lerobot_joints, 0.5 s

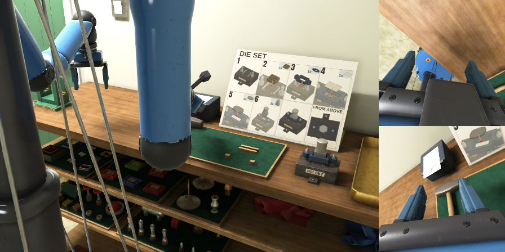R joints -18 -11 106 -21 -34 -126, 553 -114 142, 89 7 -44, -16 -88 -45, 60. L joints 7 22 92 0 -114 19, 550 271 160, 0 0 -100, 43 -90 0, 94. Torso joints 807. Base. Camera -491 -455 549, 86 29 -41, 32 -95 0
{"right_j1.pos": -17.5, "right_j2.pos": -11.0, "right_j3.pos": 106.4, "right_j4.pos": -21.5, "right_j5.pos": -34.0, "right_j6.pos": -125.6, "right_grip.pos": 64, "left_j1.pos": 6.6, "left_j2.pos": 21.7, "left_j3.pos": 92.4, "left_j4.pos": -0.1, "left_j5.pos": -114.2, "left_j6.pos": 18.5, "left_grip.pos": 100, "t1.pos": 806.8, "forward.pos": 0.0, "left.pos": 0.0, "turn_left.pos": 0.0}

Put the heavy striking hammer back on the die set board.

{"done": true}
